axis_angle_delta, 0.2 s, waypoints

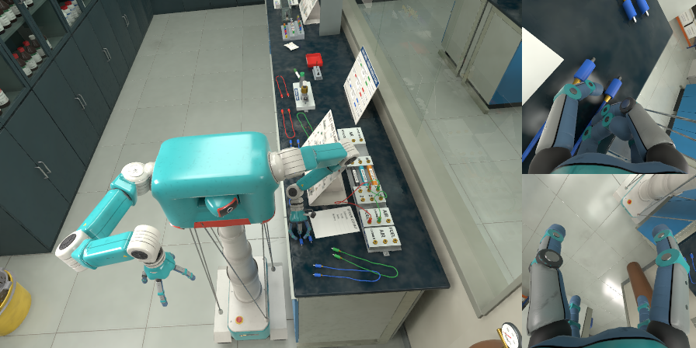R 400 -120 1290, 0 0 -100, 0 100 0, 126, tips 0 -73 123, 72 0 123, 0 72 123, -72 0 123. L 31 314 865, 71 4 -71, 70 6 71, 0, tips 0 -17 97, 19 0 123, 0 17 70, -19 0 123. Base. Camera 849 227 2226, -67 -5 -74, 3 100 -8

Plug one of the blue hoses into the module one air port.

right position: 0.1 0.0 0.0; thumb: 0.0 0.0 0.0
left position: 0.0 0.0 -0.4; rotation: -0.72 0.60 -0.36 0.1; thumb: 0.0 -0.6 -1.1; index: 0.0 0.0 0.0; middle: 0.0 0.1 0.9; ring: 0.0 0.0 0.0
base: 0.0 0.0 0.0
